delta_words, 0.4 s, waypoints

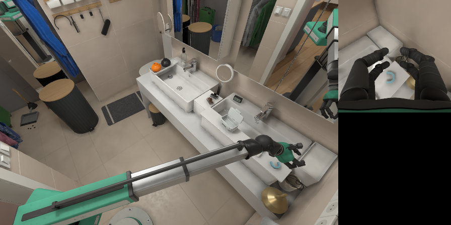R 566 785 309, 82 57 -8, -10 0 -100, 24, tips 18 -20 147, 18 20 147, -18 19 146, -18 -20 146. Camera 1079, -6 77 63, 100 8 0

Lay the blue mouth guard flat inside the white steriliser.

R down 65 tipaway 0 open 1t500500499i500500500m500500500r500500500
